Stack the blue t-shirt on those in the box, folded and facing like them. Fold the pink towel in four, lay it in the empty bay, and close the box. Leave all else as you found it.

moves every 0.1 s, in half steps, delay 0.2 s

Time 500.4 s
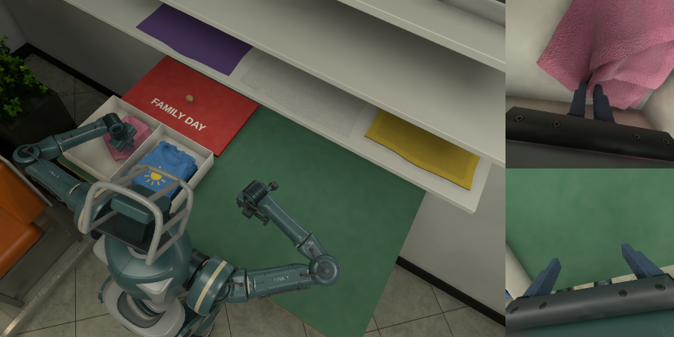C560 R519815381503600508580503440100e568771321 L391848468507599511551487585015e330783415

L490466493490500507500
L493460498491500505500
L494462508494500503505
L493464518494500503500
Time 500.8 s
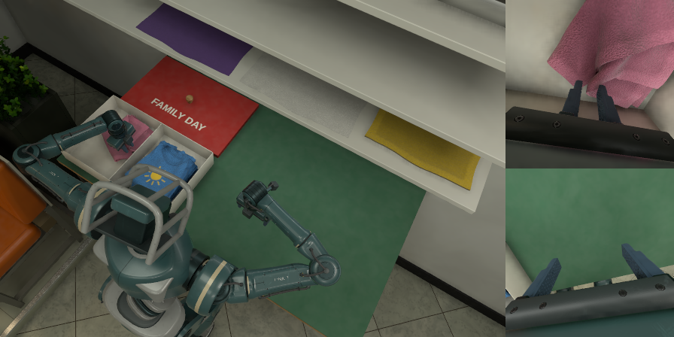C560 R519815381503600508580503440100e568771321 L389844467503600506552493585025e331783415

L492470527494500503503
L492476532496500504500
L492484535496508504503
L489492535497520503500
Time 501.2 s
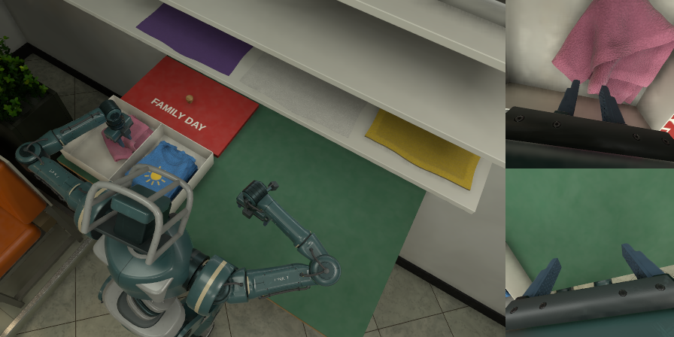C560 R519815381503600508580503440100e568771321 L388836470501600502552498585033e333783418

L488500537499530501503
L488502537500534500500
L488500537500534500500
L489500535500534500500
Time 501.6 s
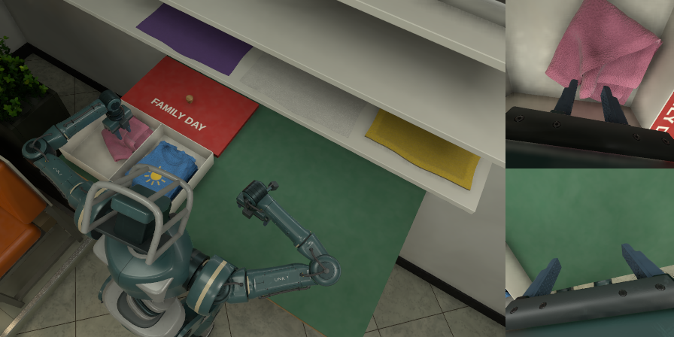C560 R519815381503600508580503440100e568771321 L386834478499600499563501578039e336784423

L489500532501534501503
L491500531503536500500e510496513
Re500500500 L494502528501536499500e511494512
L494504525500534500500
